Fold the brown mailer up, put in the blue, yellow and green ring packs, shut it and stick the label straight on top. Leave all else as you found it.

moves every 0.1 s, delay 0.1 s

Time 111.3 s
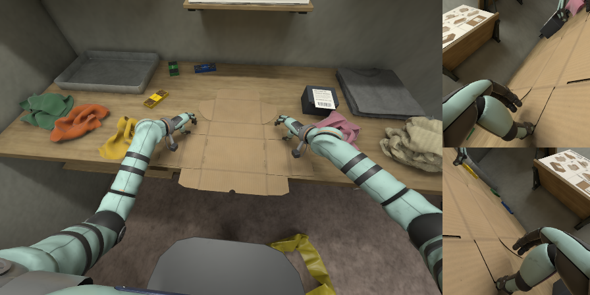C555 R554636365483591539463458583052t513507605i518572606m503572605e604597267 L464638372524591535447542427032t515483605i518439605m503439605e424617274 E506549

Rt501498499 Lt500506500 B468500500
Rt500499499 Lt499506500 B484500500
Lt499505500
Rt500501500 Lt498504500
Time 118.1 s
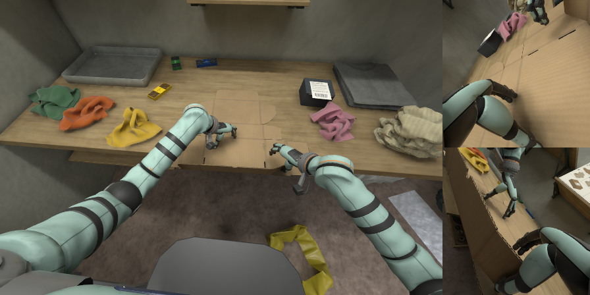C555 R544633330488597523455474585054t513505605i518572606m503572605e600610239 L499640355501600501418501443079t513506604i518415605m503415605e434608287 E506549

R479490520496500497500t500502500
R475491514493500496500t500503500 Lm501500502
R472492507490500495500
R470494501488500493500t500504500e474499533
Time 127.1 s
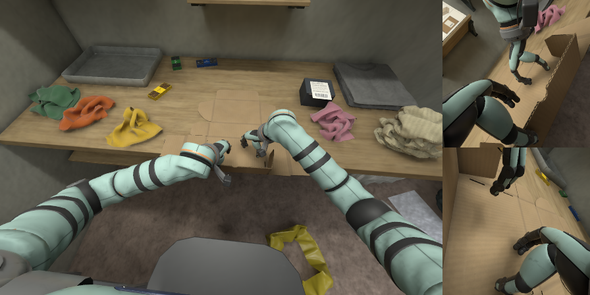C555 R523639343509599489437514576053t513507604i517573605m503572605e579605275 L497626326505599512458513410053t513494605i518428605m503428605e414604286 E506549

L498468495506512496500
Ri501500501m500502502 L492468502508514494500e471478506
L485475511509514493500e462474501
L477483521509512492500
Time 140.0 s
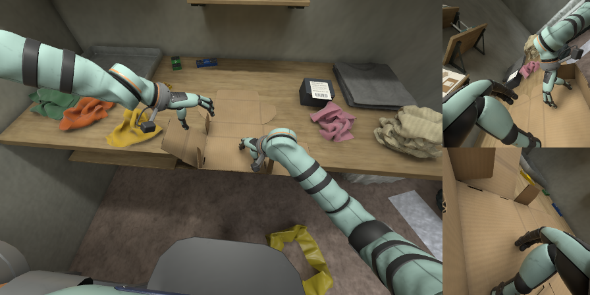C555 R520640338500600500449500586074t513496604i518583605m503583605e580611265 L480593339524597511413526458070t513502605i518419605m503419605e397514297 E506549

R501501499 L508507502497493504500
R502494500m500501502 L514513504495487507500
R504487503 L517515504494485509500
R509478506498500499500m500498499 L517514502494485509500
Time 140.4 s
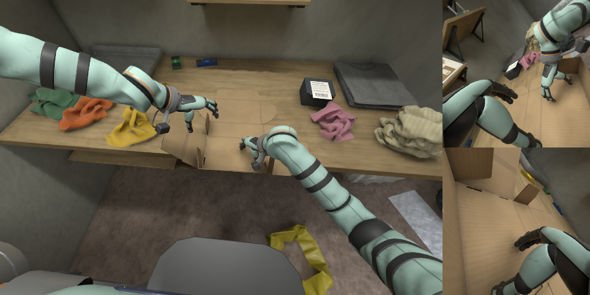C555 R521638337501600498449503586072t513498604i518581605m503584607e580611265 L483597340515599508418517446074t513504605i518417605m503418605e400517300 E506549

R517470512m500497498 L516515501494485508500
R524467518500500500500 L515517501495485508500
R526469521502498502500 L514524500495488507500
R525475520505497505500 L512532500497491505500
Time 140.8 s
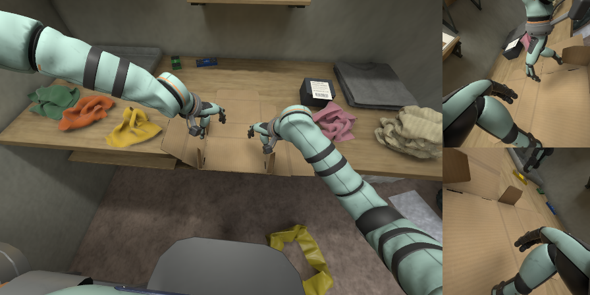C555 R529625344501600498449503586070t513498604i518581605m503581605e584605271 L490606341501600500431501428074t513504605i518417605m503417605e411520307 E506549

R522483517508495508500 L509541498499495503500
R519489514510493510500 L507546496500498501500e513539512
R517493513512493511500 L505547495500499500500e511542509
R517495513513493511500 L504545495e508541506
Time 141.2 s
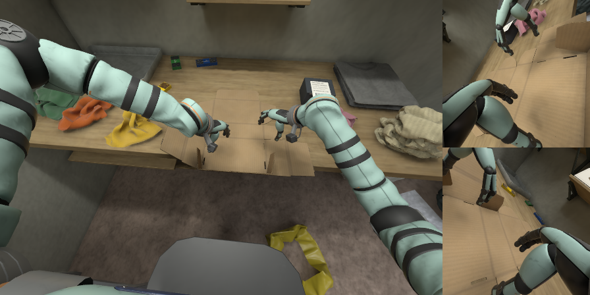C555 R538619352488599509442485580070t513498604i518581605m503581605e590602270 L493624340497600497436496423074t513504605i518417605m503417605e420533313 E506549

R517495513513493511500 L502534496
R517495513513493512500 L500523497
R517495513513493512500e496504496 L499515498
R517496513513492511500e492504500 L499511499
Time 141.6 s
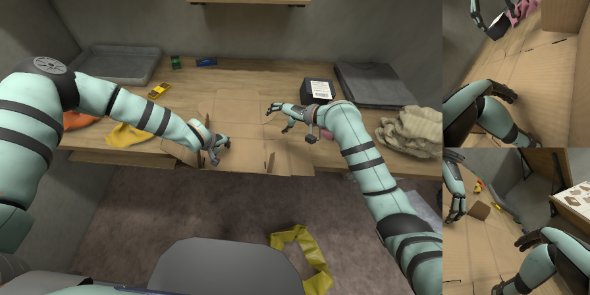C555 R545617359469592526439460568070t513498604i518581605m503581605e592604265 L494638339497600497436496423074t513504605i518417605m503417605e422547315 E506549

R517496513513492511500 L499509499
R516496514513493511500 L499510498
R516498515512493511500 L499510499
R516502515511493510500 L498509499498500501500
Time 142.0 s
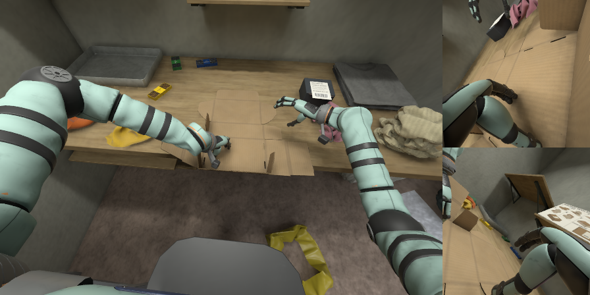C555 R552615366450578537441438551070t513498604i518581605m503581605e589605268 L495640340499600500436499423073t513504605i517417605m503418604e422551316 E506549

R513510512509494508500 L498509498502500501500m501498502
R507520508506496505500 L498508497506500501500
R503529504503499502500 L498508496509500501500t500499500
R500533500 L497508496511501500500m501496502
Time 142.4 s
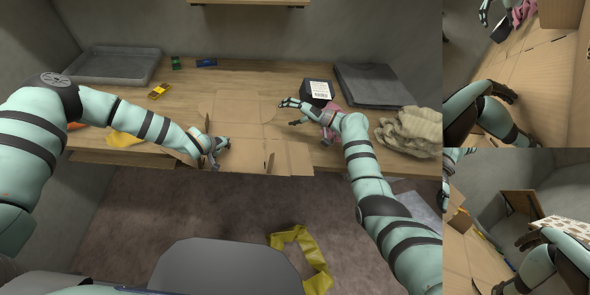C555 R556622370439567541445426538070t513498604i518581605m503581605e584602275 L495640340499600507437505423074t513505604i518418605m503420605e420553315 E506549

R499528499 L497508496511501499500m501495501
R497518500 L498508497510500498500t500498500
R491508502500500499500
R485502503 L498509500502501499500m501496500
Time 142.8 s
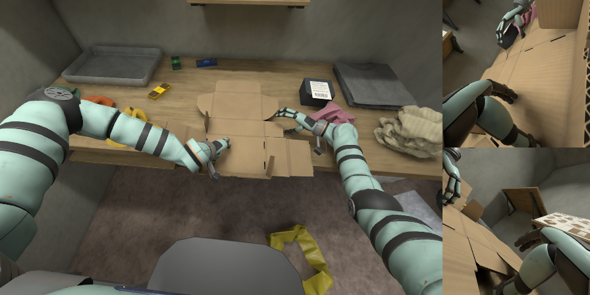C555 R556632371439567542445426538070t513498604i518581605m503581605e580601279 L495639339500598522437517424074t512504604i518418605m503418606e417560313 E506549

R482500503
R482497503 L498509500499500500500
R483489503499500499500 L498509502492500501500e506493503
R482481503498500498500t500500501 L498510503486501501500m501496501e511484506
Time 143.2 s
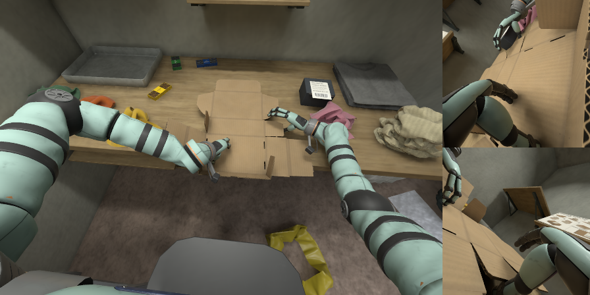C555 R548632372439567542445426538071t512498604i518581605m503581605e577602279 L495640339500598520437516424074t512504604i518418605m503417605e417561313 E506549

R477479503498500497500 L498510503483501501500e512483506
R472480504497500496500 L498510502484501501500t502499501
R469486504496500494500t501501500 L498509501
R467493505496500494500 L498509500496500500500t501500500
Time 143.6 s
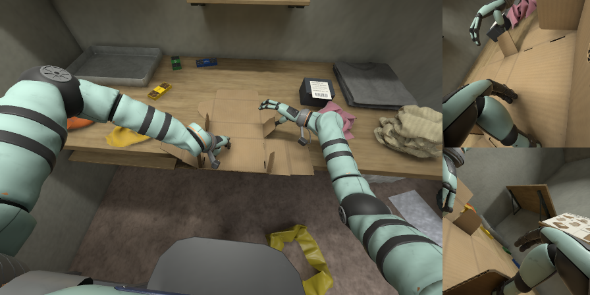C555 R538623373443573539440431541073t512496604i518581605m503581605e576604277 L495640340499600500436499423074t513504605i518417605m503417604e422551316 E506549

R467500505496500494500t502503500 Lm501496502
R469507504496500495500t502503501 Lt499500500
R473516503497500496500t502503501
R477519503498500497500t502503501 Lm500495502
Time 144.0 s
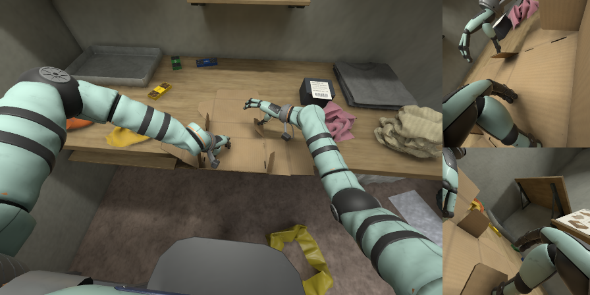C555 R524626375450580534435439545071t512497604i518581605m503581605e572603280 L495640341500600500436500423074t513504605i518417605m504418604e421551316 E506549

R488512502
R497504500 Lm499495502
hold
hold
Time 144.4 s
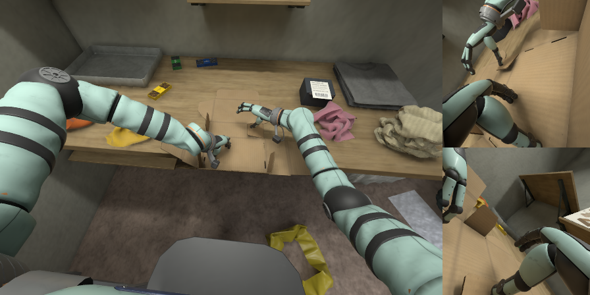C555 R520630375452581533433441546069t513499605i518581605m503581605e567603281 L495640340500600500436500423074t513504605i518417605m504418604e421551316 E506549

Lm499494503
Rt500499499
hold
R501501502
Rt500498500
Rt499498500
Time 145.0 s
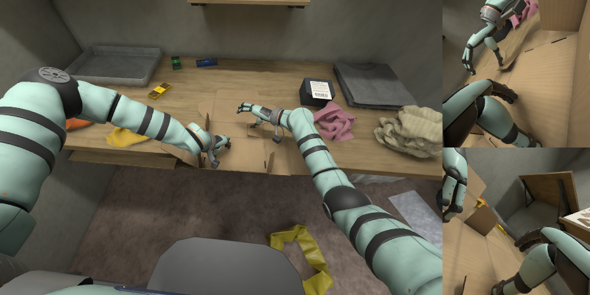C555 R520630375452581533433441546069t514499604i518581605m503581605e567603281 L495639341500600501436501423073t513504605i518417605m504418606e421551316 E506549

R501500501 Lm499493501
hold
R501498501t499502500i500497500m500498500 Lm498493501
R501485500t500505500i500494500m500495500 L499504499
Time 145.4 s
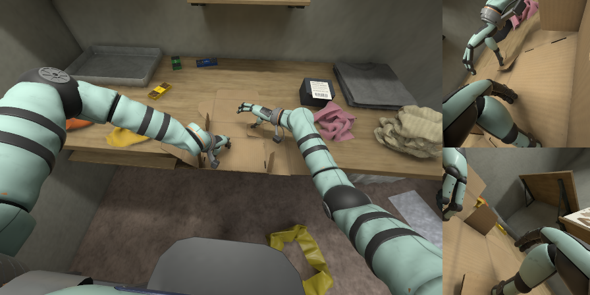C555 R520630376452581533433441546070t513498604i518581605m503581605e567603282 L495639341500600501436501423073t513504605i518417605m504418605e421551316 E506549

R503471500i500494500 L499498499m498493501
R507470500499497497500t500505500i500494500m500495500 L500493499497501502500
R510476498499494494500t500505500i500494500m500495500 L501489499498503502500
R514485495499490491500t500505500i500494500m500495500 L505488500499508501500m501503499
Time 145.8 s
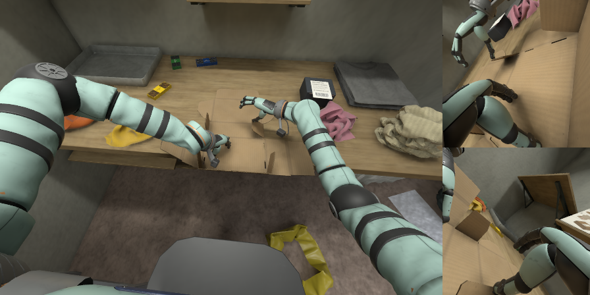C555 R522621375453582532431443545060t513503604i518574605m503576605e571601281 L495638339499600498436498423076t513504605i518417605m502412607e421549314 E506549

R517492494498487489500t500505500i500494500m500495500 L510491501500513500500m501506499
R518496495497487488500t500505500i500495500m500495500 L513494503500516499500
R519497497497487487500t500504500i500495500m500495500 L514496504500518499500
R519498497498486487500t500504500i500495500m500495500 L513497505501519499500
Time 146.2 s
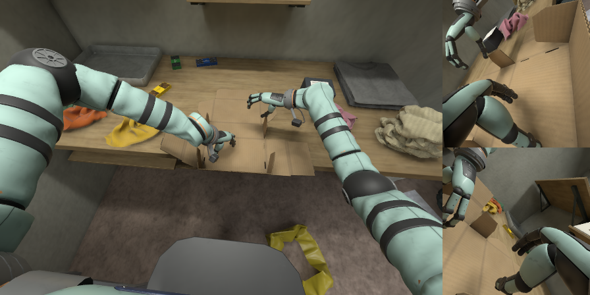C555 R529618373462590522417456534048t513508604i518567605m503571605e576593286 L499635341498600498423498436074t512504605i518417605m503416605e425543316 E506549

R518498496498487487500t500504500i500495500m500495500 L513497505501519499500
R515501495498489489500t500504500i500495500m500495500 L512498503501516499500
R512507496498492491500t500504500i500495500m500495500 L509501502500512499500
R508513497498495495500t500504500i500496500m500495500 L504508500500507499500
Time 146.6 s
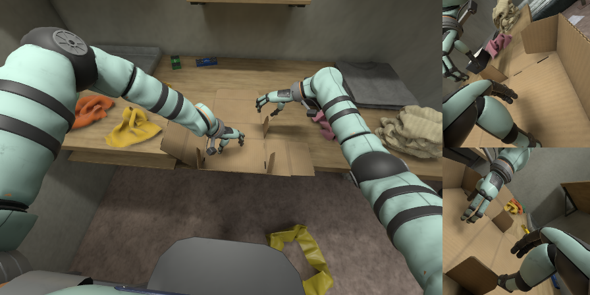C555 R538619371477596513404475516037t513513604i518561605m503564605e577583293 L505634343500600500408500461074t512504605i518417605m503417605e439536316 E506549

R504518498499498498500t500504500i500496500m500495500 L501512499
R502522498t500504500i500496500m500495500 L499512499
R502521498t500505500i500496500m500495500 L499510499
R501513497501500499500t500505500i500496500m500495500 L499508498
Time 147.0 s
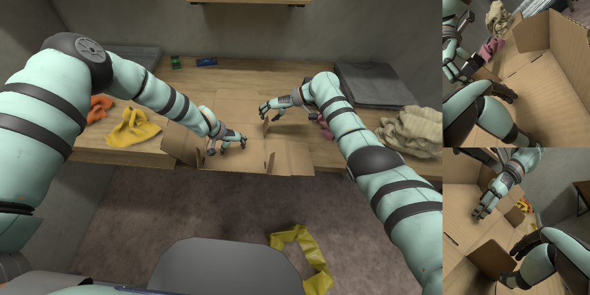C555 R540627371480597511403478513028t513517605i518557605m503559605e574582294 L506639343500600500406500465074t512504605i518417605m503417605e440539316 E506549

Rt500505500i500496500m500495500 L499510498
Rt500505500i500496500m500495500 L499510498m501500501
Rt500505500i500495500m500495500 Lm501499501
Rt500505500i500495500m500495500 Lt501499500
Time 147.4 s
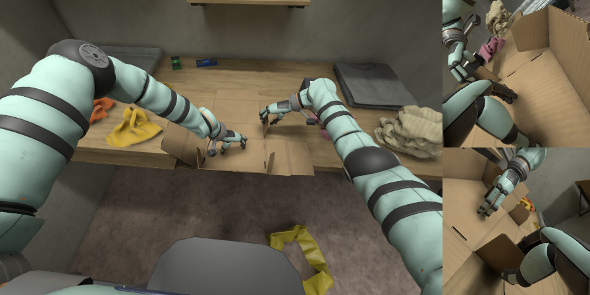C555 R541630371480597512403479513018t513522605i518552605m503553605e573583295 L506640345501600501406501465074t512505605i518417605m503418604e440541318 E506549

Rt500505500i500495500m500495500 Lt502499500
Rt500505500i500495500m500495500 Lm501498502
Rt500505500i500495500m500495500
R500499500t500505500i500495500m500494500 Lt502498500
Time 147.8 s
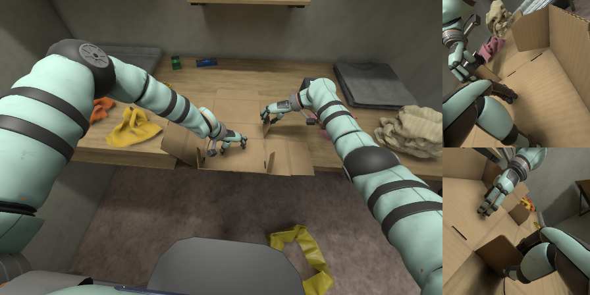C555 R541631371480597512403479513007t513528605i518547605m503547605e573582295 L506640345501600501406501465075t512505604i518417605m503418604e440541317 E506549

Rt500505500
Rt500502499i500498499m500499499 Lm501497502
Rt500509497i499495498m501498498 Lt502497501
Rt501515494i499492496m501496497
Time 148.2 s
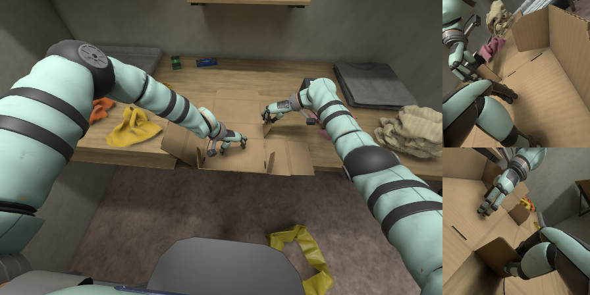C555 R541630371480597512403479513000t513530605i518543606m503544606e573582295 L506640345501600501406502465075t512505604i518417605m503418604e440542318 E506549

Rt502518493i499492496m501495497 Lm501497502
Rt502519493i499492496m500494498
Ri499491496
Lt502496501m501496502
Rt502518493
R500498500 Lm501496502
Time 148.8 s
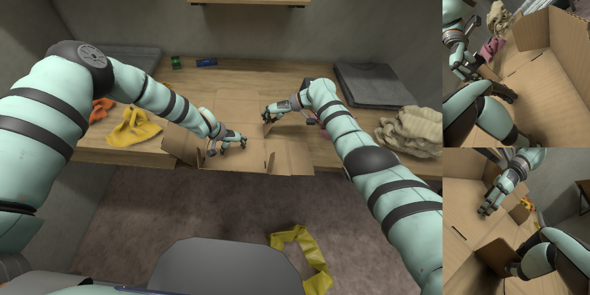C555 R541631371480597512403479513000t513531605i516541605m503542605e573582295 L506640345502600501406502465074t513505604i518417605m504418605e439542318 E506549

R499494496499501500500
R498489491498501500500
R498488487498501500500 Lt501496501
R497489486499502500500 Lm500495502
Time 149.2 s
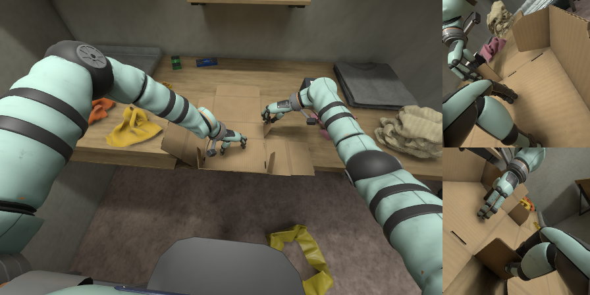C555 R540629369481598511403480514000t512531605i516541605m503543606e576585293 L506640345502600501406502465074t513505604i518417605m504418605e439542317 E506549

R497490485500502500500
R496490483500502499500
R497493482 Lm499494501
R497495482500501499500
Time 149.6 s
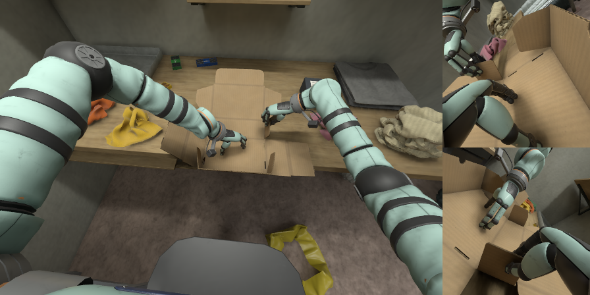C555 R539625363483598511403481517000t511531604i516541605m503543606e582591286 L506639344502600501406503465074t513505605i518417605m505418606e438542317 E506549

R497498482501502500500 Lt500495501m498494501
R496500482502502500500t506518493m501494496
R497502482502501500500
R497504483501501500500
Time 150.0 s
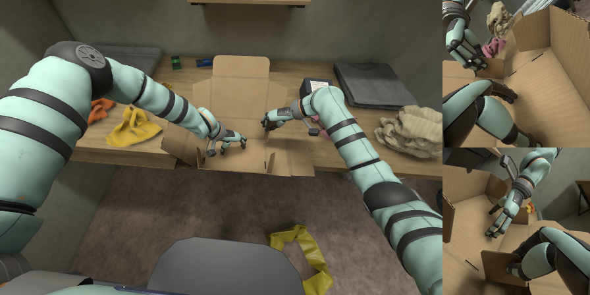C555 R537624356484598514404482519000t510532604i516542605m503543606e587596279 L506640344502600501406502465074t513504605i518417605m504418606e439542317 E506549

R497507484500501501500 Lm498494500
R497509485499501501500
R498510487498501500500t508517493
R499511490498500500500 L499510499499500502500m499493501
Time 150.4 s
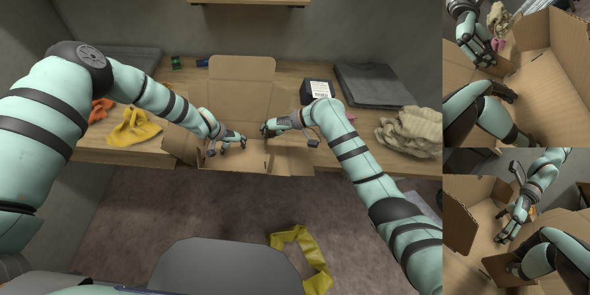C555 R536627349484597516404481521000t510532604i516542605m504543605e589601273 L506640345502600501406502465074t512504605i518417605m503418605e439542318 E506549

R499510493 Lt502495501
R500509495
R500506497
R500504499498500500500
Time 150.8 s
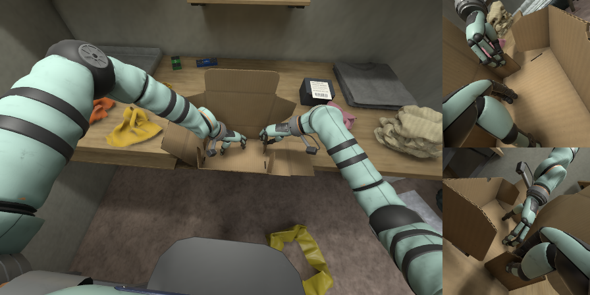C555 R536630346484598515404481521000t511533604i516543605m504544605e590603270 L506640345501600501406502466074t512504605i518417605m503417605e440542318 E506549

hold
Lt502496500
Rt508516494i500488495m500493497
hold
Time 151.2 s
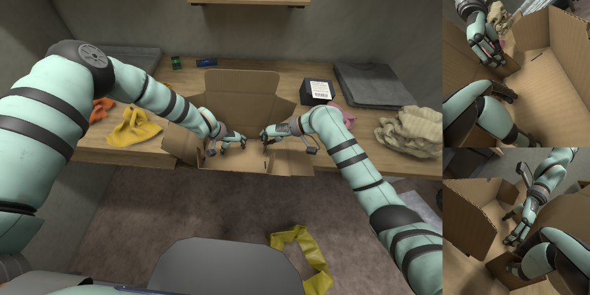C555 R536630346484598514404481521000t511533604i516543606m504544605e590603270 L506640345501600501406502466074t513504604i518417605m504417605e440542318 E506549

L500499500500500500500m499493500
hold
L501501500t501499501m500500499
R501504498500500500500 Lt499500501m501505500
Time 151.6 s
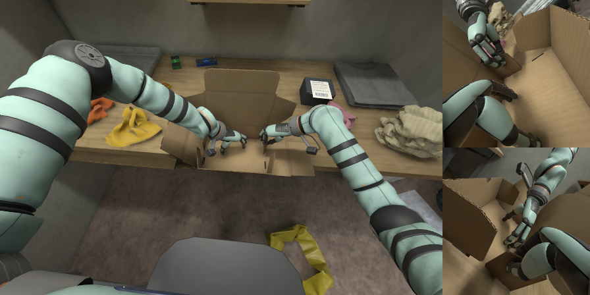C555 R535630345484598514404481521000t511533604i514543605m504543605e590603269 L506639344502600501406502466075t514502604i518417605m503411605e438542317 E506549

Lt499500501m501506500
R500504499t509516494i502487495 L499500499t500501500
Lm500502500
L500499499t500502499
hold
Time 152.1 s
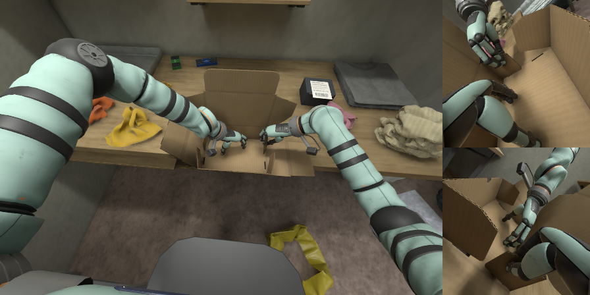C555 R535630345484598515404481521000t511533604i515542605m504543605e590603269 L506639344501600501406501466072t513502605i518417605m504417605e440541317 E506549

Lt499502499
hold
R500503499t509521491i500486493m500492496 Lt500505500i500497500m500497500
R501500502t510527487i500482491m500490495
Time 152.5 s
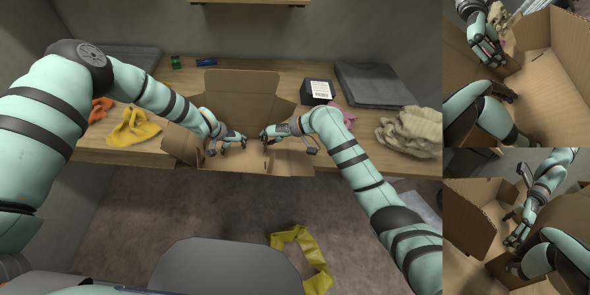C555 R535630345484598514404481521000t512532604i516542605m504543605e590603269 L506639344501600501406502466074t513504604i518417605m504417605e439541317 E506549

R501498504t510527486 L499498499t500503500i500497500m500497500
R500498503t508527486i497483492m499489494 L498493498499500501500
Ri497483491m499487493 L497486497
L497473497
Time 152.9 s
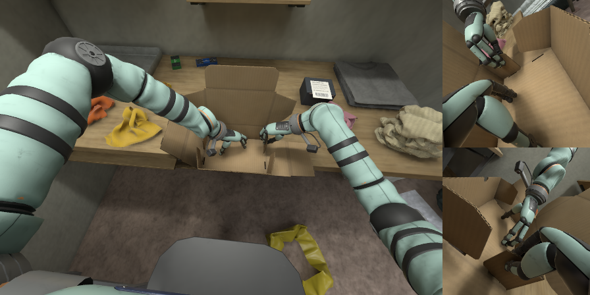C555 R536629346484598514404481521000t514533604i518543606m506543605e590602270 L506638344501600501406501466081t513508604i518414605m503414605e440539317 E506549

Ri497482491m498486491 L496460499
Rm500489494 L495451499
Rm501491495 L493448498
L487453497500499500500
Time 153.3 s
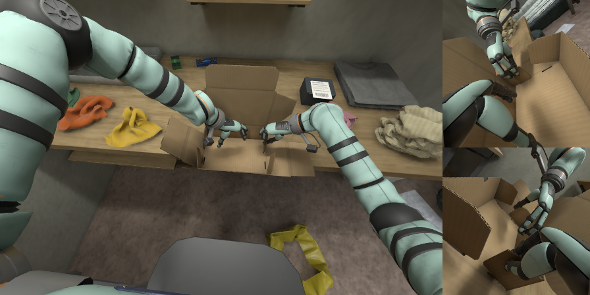C555 R535629346484598514404481521000t514533604i518543606m503543605e590602270 L505622344501600501406501466081t513508604i518414605m503414605e440523314 E506549

Rm501489494 L478462496500499499500
Rm502491495 L466474494500499497500
L455484491501498495500
L448491490502498494500
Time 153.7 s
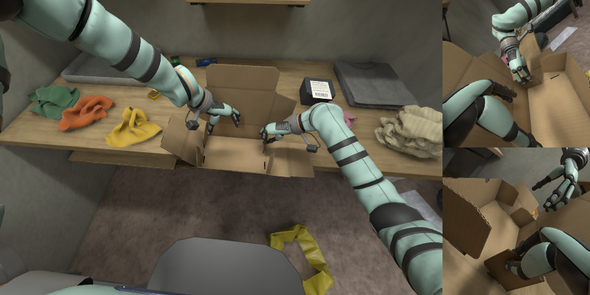C555 R535629346484598514404481521000t514534604i518543606m502543606e589602270 L492605342504600502407505464081t513508604i518414605m503414605e424508306 E506549

Rt507525487i497481490m501490494 L445495489502498494500
L445497488502498494500
L445497488502498494500
Rm502492496 L446497488502498494500
